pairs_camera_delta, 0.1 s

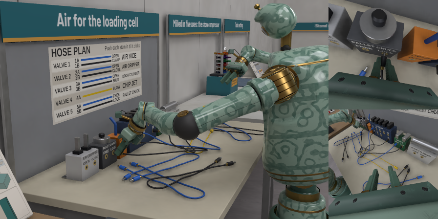R 311 -144 2045, -65 71 -26, -52 -16 84, 28. L -179 167 1595, -53 76 38, 39 -17 90, 14. Base. Camera 532, 0 -98 -20

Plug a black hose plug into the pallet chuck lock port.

R: position x=+0 y=+0 z=+0 | L: position x=-2 y=-1 z=+1 rotation rx=+0.2 ry=+0.1 rz=+0.3 grip=-7 | base forward=+0 left=+0 turn_left=+0.0
